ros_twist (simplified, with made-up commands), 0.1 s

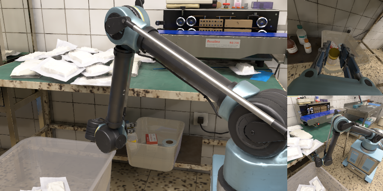R 748 -558 227, -31 -90 -31, -95 33 1, 36. Camera 397 677 828, 21 -92 -33, -98 -22 0

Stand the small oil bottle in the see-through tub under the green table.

twist: {linear: {x: 0.011, y: 0.007, z: -0.007}, angular: {x: 0.00, y: 0.00, z: 0.00}}
gripper: {position: 0.026}
